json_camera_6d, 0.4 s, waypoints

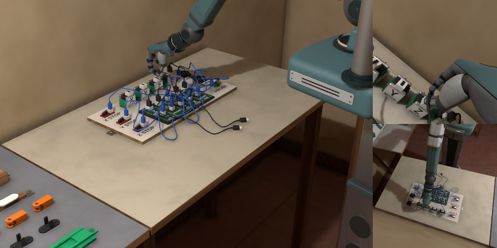R -110 -186 1908, -18 78 60, -73 -51 45, 5, tips 15 31 125, 17 58 126, 7 45 63. Base. Camera 867, -1 -87 -49
{"arm": {"position": [-0.110, -0.186, 1.908], "rotation": [-0.658, 0.361, -0.661, -0.732, -0.512, 0.449], "gripper": 0.005, "thumb": [0.015, 0.031, 0.125], "index": [0.017, 0.058, 0.126], "middle": [0.007, 0.045, 0.063]}, "base": [0.000, 0.000, 0.000]}

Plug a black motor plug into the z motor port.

{"arm": {"position": [-0.119, -0.177, 1.898], "rotation": [-0.644, 0.366, -0.672, -0.744, -0.505, 0.438], "gripper": 0.000, "thumb": [0.015, 0.042, 0.122], "index": [0.017, 0.048, 0.123], "middle": [0.007, 0.045, 0.064]}, "base": [0.000, 0.000, 0.000]}
